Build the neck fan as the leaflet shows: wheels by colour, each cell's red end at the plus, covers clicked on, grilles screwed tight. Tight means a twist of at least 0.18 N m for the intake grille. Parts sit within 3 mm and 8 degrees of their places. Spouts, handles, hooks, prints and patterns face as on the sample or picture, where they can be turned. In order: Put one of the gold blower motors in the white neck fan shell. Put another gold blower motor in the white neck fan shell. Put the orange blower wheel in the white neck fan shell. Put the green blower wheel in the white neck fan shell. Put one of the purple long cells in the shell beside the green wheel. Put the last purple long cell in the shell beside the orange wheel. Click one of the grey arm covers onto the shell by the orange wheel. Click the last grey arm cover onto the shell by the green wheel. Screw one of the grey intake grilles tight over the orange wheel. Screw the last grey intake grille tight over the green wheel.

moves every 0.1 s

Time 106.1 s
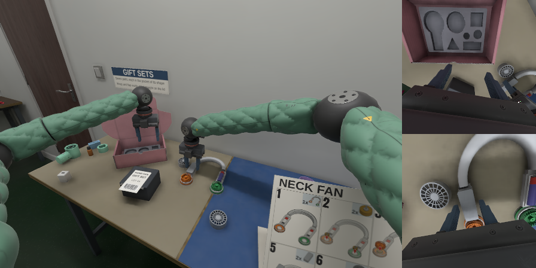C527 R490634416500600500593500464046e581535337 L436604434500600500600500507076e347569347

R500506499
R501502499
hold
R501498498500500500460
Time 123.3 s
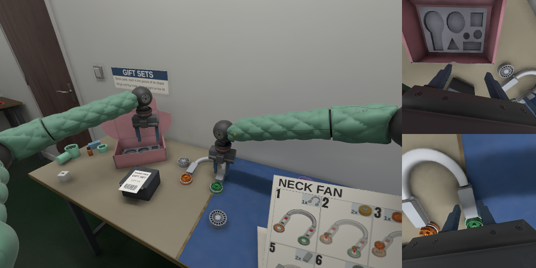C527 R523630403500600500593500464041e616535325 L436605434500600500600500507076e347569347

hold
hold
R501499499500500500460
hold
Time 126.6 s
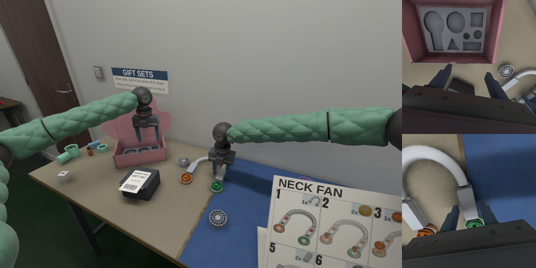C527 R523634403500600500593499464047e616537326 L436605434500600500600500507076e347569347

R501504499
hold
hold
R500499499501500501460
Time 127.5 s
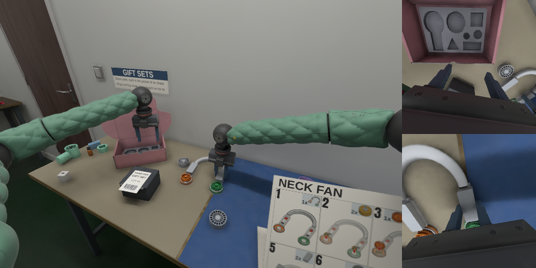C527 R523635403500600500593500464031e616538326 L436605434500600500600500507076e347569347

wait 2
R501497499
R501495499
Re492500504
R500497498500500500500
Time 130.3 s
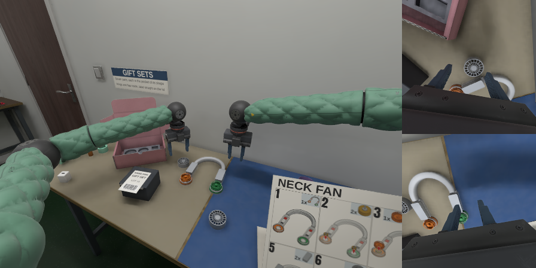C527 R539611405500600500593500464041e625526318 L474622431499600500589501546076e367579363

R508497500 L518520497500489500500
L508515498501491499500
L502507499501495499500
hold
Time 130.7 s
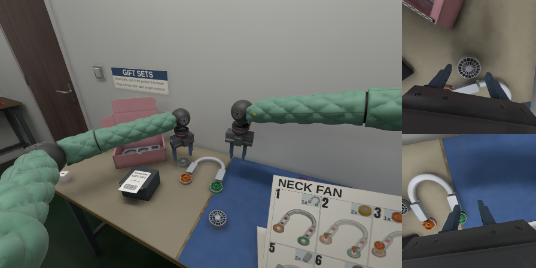C527 R540611405500600500593499464041e627526317 L477628431500600500583500556076e370582365

hold
hold
hold
hold
Re492497504
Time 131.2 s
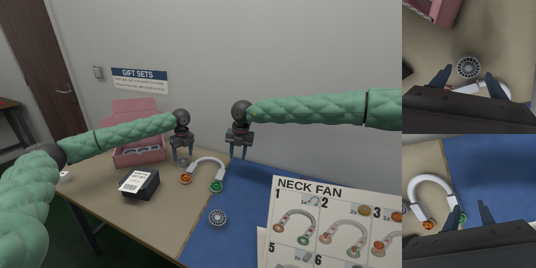C527 R540611405500600500593500464041e627526317 L477628431500600500583500556076e370582365

Re485481503
Re480472502
Re477471502
Re476473502
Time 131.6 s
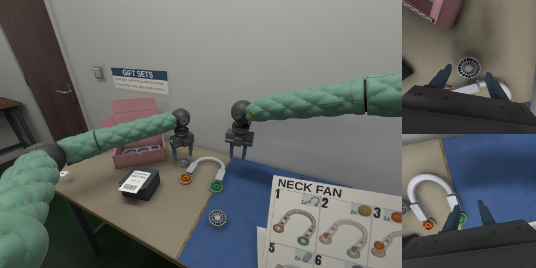C527 R540611405500600500593500464041e620513316 L477628431500600500583500556076e370582365

R500498499e474474502
Re473476502
Re471478503
Re470479503
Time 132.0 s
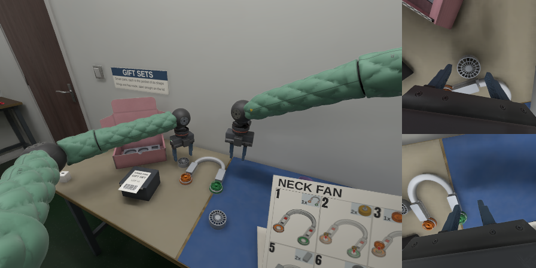C527 R540611405500600500593500464041e610499315 L478628431500600500583500556076e370582365

Re475486503
hold
hold
hold
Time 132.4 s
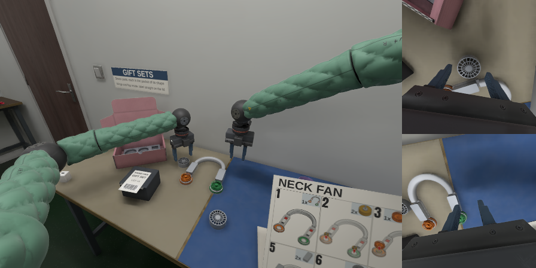C527 R540611405500600500593500464041e605493314 L478628431500600500583500556076e371582365

L501504498500500500495
L501510497
L500512498500500500495
L500509499500500500496
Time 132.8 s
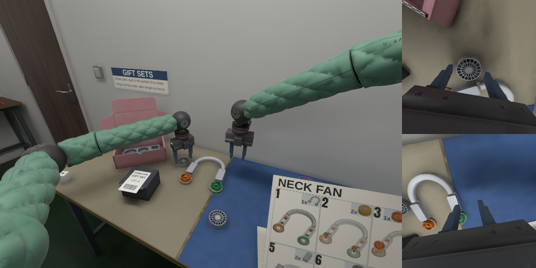C527 R540611405500600500593500464041e604493314 L478632431500600500583500556071e370584364

hold
L501500498
L501498498500500500495
hold
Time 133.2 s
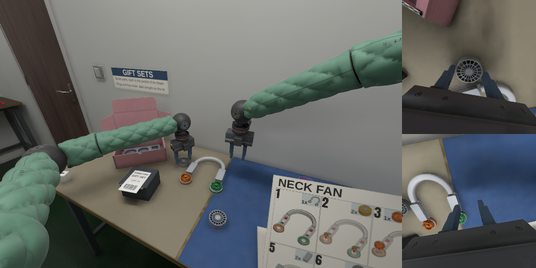C527 R540611405500600500593500464041e604493314 L478633430500600500583500555062e370584364

L500498499500500500495
hold
L500498499500500501495
hold
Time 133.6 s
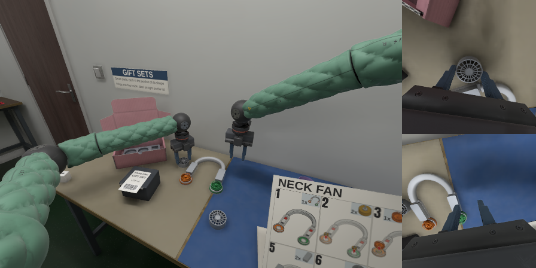C527 R540611405500600500593500464041e604493314 L478633431500600499583501555059e370584365

L501498499500500500495
hold
L500498499501500500504
hold
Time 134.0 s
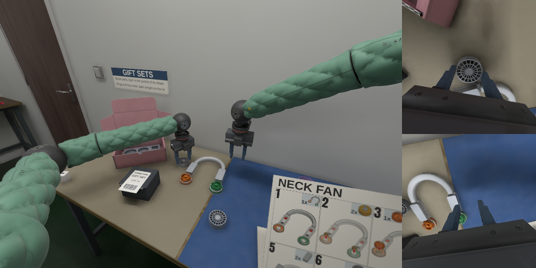C527 R540611405500600500593500464041e604493314 L478633431500600500583500555058e370584364

hold
R496499506503498503460 L501492499
R491500515505495506500e503519510 L501484498500499500500
R485501525507493508500e501527515 L501474496500495500500
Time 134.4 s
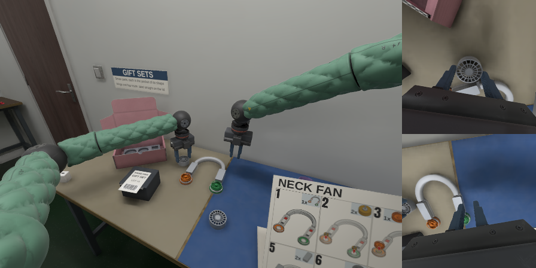C527 R537612410495600504595506468011e606495315 L478629430500600500582500557058e370584365

R479503533508493509500e498535520 L501467491500490500500
R473508540508493510500e493543525 L501468478500486500500
R472513542509492509500 L501474464500485500500
R475519536510492509500 L501484454500484500500
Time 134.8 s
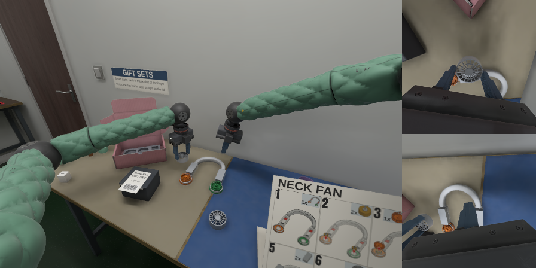C527 R526617427481597515596522481000e604508322 L478618420500600501569500572058e367580363

R482522527510493509500 L501494451499484500500e487499491
R491519515509494508500 L502502457499485500500
R496514505508495506500 L502506466499485500500
R500506500505497503500 L501509479500487500500
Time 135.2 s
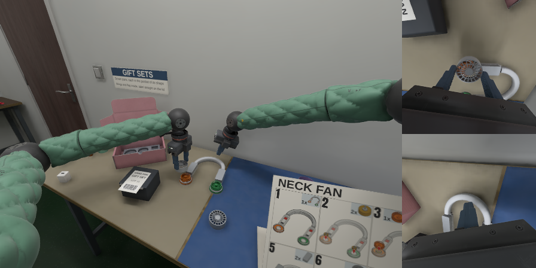C527 R522624433470592524594533492000e607521325 L478620403500600500551500586058e362579359

R500502499 L500510489500489500500
L500506496500493500500
hold
hold
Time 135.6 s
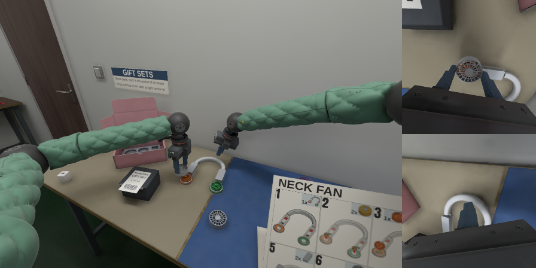C527 R522625433469592524594533493000e608522325 L478622402500600500544500590058e361581358

hold
hold
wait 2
R501498498
hold
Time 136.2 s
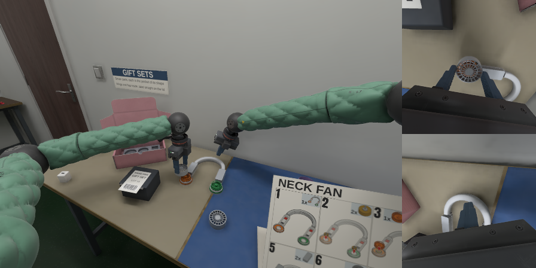C527 R523625433469592524594533493000e608522325 L478622402500600500544500590058e361581358

hold
hold
R500500499 L504498497
R500502499 L508499495
R500504499 L511502494
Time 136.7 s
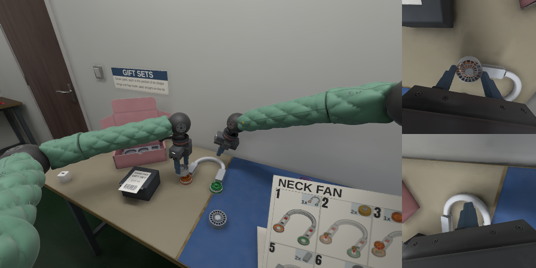C527 R522625433469592524594533493000e608522326 L480622402500600500544500590058e362581359

R500505499 L512506494
R499506499 L509511496
R499507499e493514507 L504514498
R500506499e494513506 L501511499
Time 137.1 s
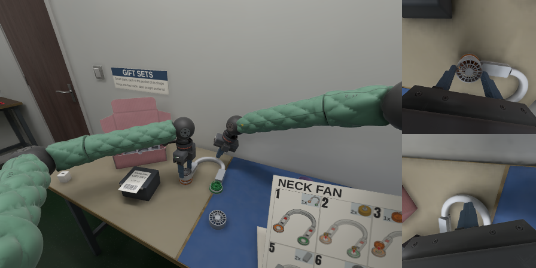C527 R522629433469592524594533493000e607524326 L483627400499600500544500590058e364584360

R500504499e496515506 L500507498
R501502499e497514505 L500504498
R501502499e496513505 L500502499
R501502499e496513505 L501501499
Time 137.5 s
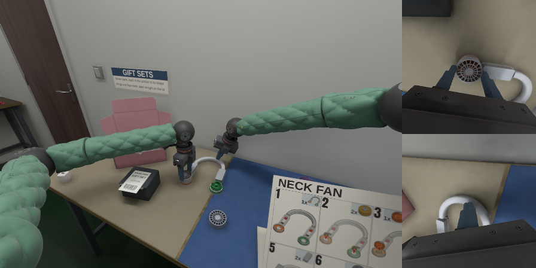C527 R522631434469592524594533493000e607525327 L483630400500600500544500590058e364584360

R500503499e496513505 L500501499
R500503499e496515506 L500501499
R500500500500500500510 L500498498
R500501500500500500505
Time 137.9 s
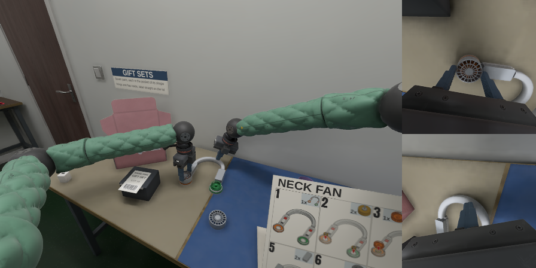C527 R522632433469592524594533493000e607525327 L483631400500600500544500590058e364585360

L501498499
R503500499
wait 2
R500500498 L500499500
R500501498 L500500500
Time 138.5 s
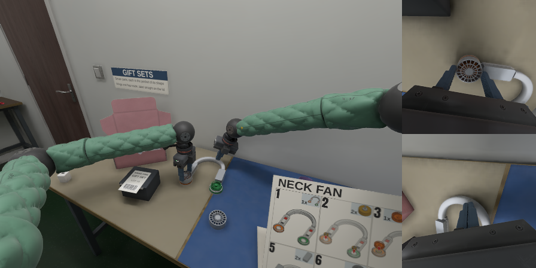C527 R522632434469592524594533493000e607525327 L483631400500600500544500590058e364585360

R500502499
R500503499 L501501500
R500504499
hold
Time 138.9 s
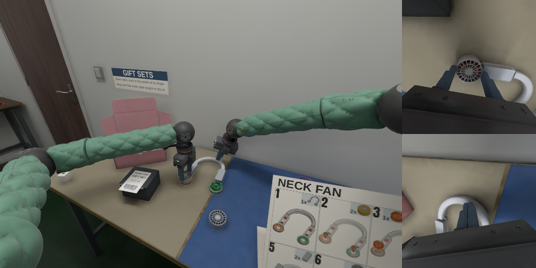C527 R522632434469592524594533493000e607526328 L483631401500600500544500590058e364585361

hold
L501502500500514500500
L501502499500529500500
L501502499500541500500
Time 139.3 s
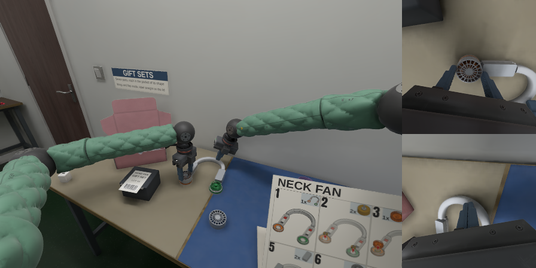C527 R522632434469592524594533493000e607526328 L483631401499600500561501579058e364585361

L501501499500549500500
L501501500500553500500e501497502
L501501500500553500500
L501501500500552500500
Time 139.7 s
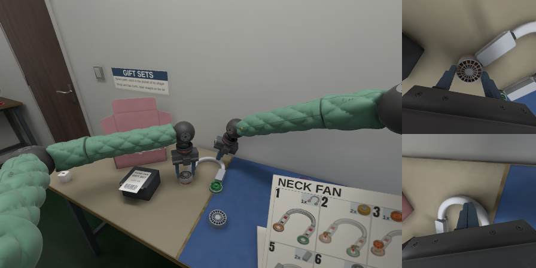C527 R522632434469592524594533493000e607526328 L483631401499600500598501518058e364583361

L501501499500554500500
L502501499500553499500
L502501499500552499500e503498502
L502501499500553500500
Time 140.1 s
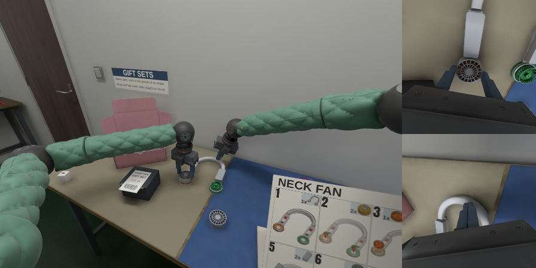C527 R523632434469592524594533493000e607526328 L483631401499600500583501443058e364582361

L502501499500554500500
L502501499500553500500
L502501499499552499500e502498502
L502501498499553499500
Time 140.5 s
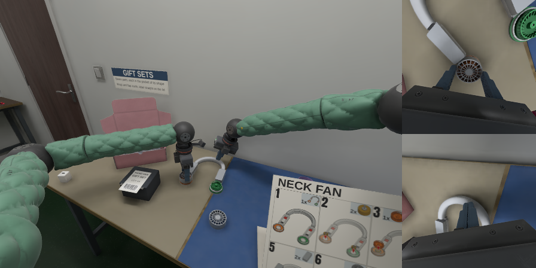C527 R522632434469592524594533493000e607526328 L483631401499600500518500402058e364581361

L502500498500553500500
L502500498500554500500
L502500498500554500500e504497503
L502500498500552500500
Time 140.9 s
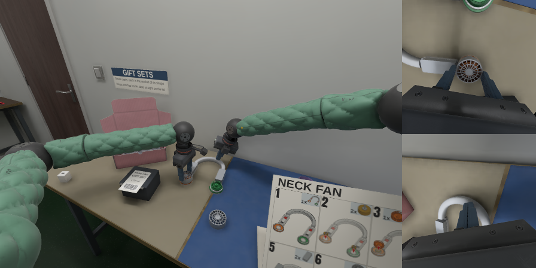C527 R522632434469592524594533493000e607526328 L483631401500600500445500417058e364579361

L501500498500553500500
L501500498499553500500
L501500498499553500500
L501500498500554500500
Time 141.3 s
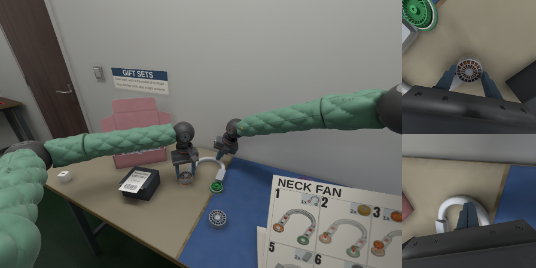C527 R522632434469592524594533493000e607526328 L483631401500600500402500480058e363579361

L500500499500553501500e503498503
L500500499500553501500
L500500499500552500500
L500499499500544500500
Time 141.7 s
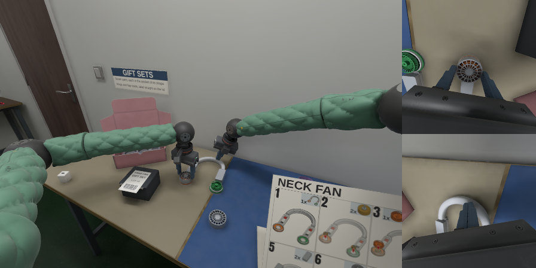C527 R522632434469592524594533493000e607526328 L483631401500600500416500554058e363577361

L500499499500535501500
L500499499500521501500
L500499499500508500500
hold
